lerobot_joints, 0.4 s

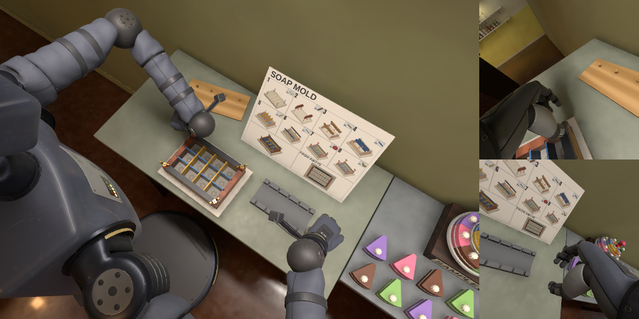R joints 99 87 -125 124 -138 44 -121, 441 -368 199, -1 0 -100, 100 -1 -1, 36, tips 15 21 125, 24 72 126, 6 72 126, -10 40 66, -21 39 59. L joints 78 17 -119 99 72 -100 -166, 424 160 97, 14 6 -99, 20 -98 -3, 19, tips 14 -23 123, 15 -72 126, 6 -43 74, -10 -41 66, -21 -39 60. Torso joints 879. Base. Camera 200 -334 1054, 25 28 -93, 75 -66 1
{"right_j1.pos": 98.6, "right_j2.pos": 87.3, "right_j3.pos": -124.6, "right_j4.pos": 124.1, "right_j5.pos": -138.3, "right_j6.pos": 44.0, "right_j7.pos": -120.8, "right_grip.pos": 37, "right_thumb_x.pos": 14.8, "right_thumb_y.pos": 21.4, "right_thumb_z.pos": 124.8, "right_index_x.pos": 24.3, "right_index_y.pos": 72.3, "right_index_z.pos": 125.5, "right_middle_x.pos": 6.3, "right_middle_y.pos": 72.2, "right_middle_z.pos": 125.8, "right_ring_x.pos": -9.9, "right_ring_y.pos": 40.2, "right_ring_z.pos": 65.8, "right_little_x.pos": -21.0, "right_little_y.pos": 38.7, "right_little_z.pos": 59.4, "left_j1.pos": 78.3, "left_j2.pos": 17.3, "left_j3.pos": -119.5, "left_j4.pos": 99.4, "left_j5.pos": 71.6, "left_j6.pos": -100.0, "left_j7.pos": -165.8, "left_grip.pos": 20, "left_thumb_x.pos": 14.0, "left_thumb_y.pos": -23.3, "left_thumb_z.pos": 123.5, "left_index_x.pos": 15.0, "left_index_y.pos": -71.8, "left_index_z.pos": 125.9, "left_middle_x.pos": 6.3, "left_middle_y.pos": -43.4, "left_middle_z.pos": 74.2, "left_ring_x.pos": -10.2, "left_ring_y.pos": -40.6, "left_ring_z.pos": 65.8, "left_little_x.pos": -21.2, "left_little_y.pos": -38.7, "left_little_z.pos": 59.9, "t1.pos": 878.6, "forward.pos": 0.0, "left.pos": 0.0, "turn_left.pos": 0.0}

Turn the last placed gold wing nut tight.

{"right_j1.pos": 98.7, "right_j2.pos": 86.9, "right_j3.pos": -124.5, "right_j4.pos": 124.2, "right_j5.pos": -138.2, "right_j6.pos": 44.3, "right_j7.pos": -120.5, "right_grip.pos": 37, "right_thumb_x.pos": 15.0, "right_thumb_y.pos": 21.5, "right_thumb_z.pos": 124.8, "right_index_x.pos": 24.3, "right_index_y.pos": 72.3, "right_index_z.pos": 125.5, "right_middle_x.pos": 6.3, "right_middle_y.pos": 72.3, "right_middle_z.pos": 125.8, "right_ring_x.pos": -10.0, "right_ring_y.pos": 40.3, "right_ring_z.pos": 65.8, "right_little_x.pos": -21.4, "right_little_y.pos": 39.0, "right_little_z.pos": 58.7, "left_j1.pos": 82.4, "left_j2.pos": 17.1, "left_j3.pos": -119.7, "left_j4.pos": 103.2, "left_j5.pos": 75.5, "left_j6.pos": -99.6, "left_j7.pos": -164.4, "left_grip.pos": 41, "left_thumb_x.pos": 6.8, "left_thumb_y.pos": -7.1, "left_thumb_z.pos": 122.7, "left_index_x.pos": 14.8, "left_index_y.pos": -72.0, "left_index_z.pos": 125.8, "left_middle_x.pos": 6.2, "left_middle_y.pos": -43.4, "left_middle_z.pos": 73.8, "left_ring_x.pos": -10.3, "left_ring_y.pos": -40.7, "left_ring_z.pos": 64.9, "left_little_x.pos": -20.9, "left_little_y.pos": -38.7, "left_little_z.pos": 60.0, "t1.pos": 877.9, "forward.pos": 0.0, "left.pos": 0.0, "turn_left.pos": -0.1}
